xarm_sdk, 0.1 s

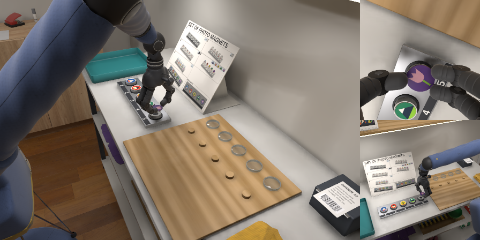R 676 23 64, 0 0 -100, -95 -31 0, 30, tips 0 -28 159, 15 24 160, -15 25 160. Base. Camera 338 -868 672, 36 74 -57, 90 -44 0
arm.set_servo_cartesian([675.5, 22.9, 64.3, -179.7, -0.1, -71.7])
arm.set_gripper_position(167)
arm.move_thumb(0.0, -28.1, 158.7)
arm.move_index(15.2, 23.9, 160.5)
arm.move_middle(-15.2, 24.8, 159.9)
base.move(0.0, 0.0, 0.0)

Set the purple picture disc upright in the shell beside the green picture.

arm.set_servo_cartesian([672.6, 37.2, 50.2, -179.4, 0.3, -61.1])
arm.set_gripper_position(84)
arm.move_thumb(0.0, -25.3, 157.5)
arm.move_index(15.2, 22.9, 159.4)
arm.move_middle(-15.2, 23.3, 159.4)
